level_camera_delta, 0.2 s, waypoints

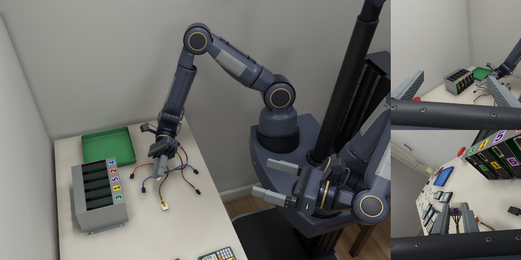R -123 961 791, -13 25 -96, -65 71 27, 20. L 163 663 536, -90 7 42, 43 23 87, 110. Camera 1845, 0 69 72, 100 0 0

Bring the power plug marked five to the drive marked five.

R480501503493513488490 L500500500500500500500
